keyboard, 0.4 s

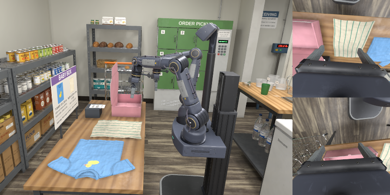R 99 474 1801, 0 100 0, -4 0 -100, 110. L -75 429 1446, -14 99 1, -4 0 -100, 110. Base. Camera 666, 1 30 95, 100 -4 0

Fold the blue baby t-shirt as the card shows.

L> a40 r26 s39 i1 j14
